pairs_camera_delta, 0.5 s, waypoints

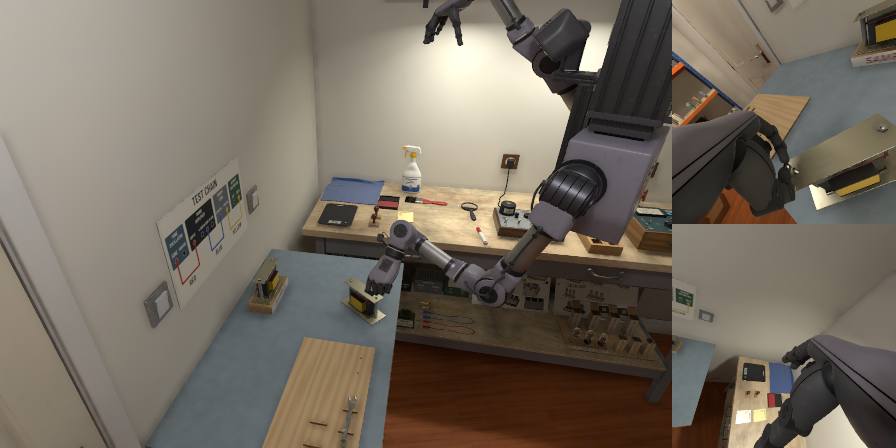R 345 -589 1271, 2 87 50, -74 -33 59, 96, tips 15 -12 123, 26 105 124, 5 106 125, -16 106 122, -40 102 103. L 135 230 1294, 2 87 50, 67 -38 64, 0, tips 15 -34 108, 21 -54 109, 5 -44 64, -12 -42 57, -28 -39 52. Base. Camera 1857, -2 -87 -50

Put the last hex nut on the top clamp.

R: position x=+0 y=+0 z=+0 | L: position x=-1 y=+7 z=+5 grip=+1 thumb thumb_x=+1 thumb_y=-5 thumb_z=-2 index index_x=+0 index_y=+5 index_z=-3 middle middle_x=+0 middle_y=+0 middle_z=+1 ring ring_x=+0 ring_y=+0 ring_z=+1 little little_x=+0 little_y=+0 little_z=+0 | base forward=-1 left=+0 turn_left=+0.0
